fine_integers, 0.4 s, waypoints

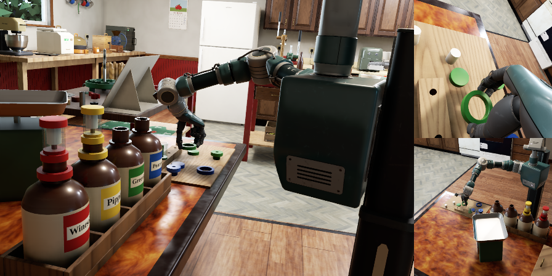R 585 -354 827, -2 0 -100, -39 -92 1, 52, tips 15 10 124, 24 78 126, 6 77 125, -10 41 59, -22 41 53. Base. Camera -111 764 1202, 47 -84 -25, -86 -50 7
58532,-35372,82728,30739,-6314,-243,5203,1477,1018,12445,2399,7765,12561,619,7677,12521,-991,4106,5878,-2167,4072,5309,0,0,0

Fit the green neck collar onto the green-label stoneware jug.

57658,-30909,88334,31327,-1640,-223,3715,1504,1753,12372,2299,7437,12470,614,7363,12476,-992,4190,5705,-2150,4114,5267,-3,5,1
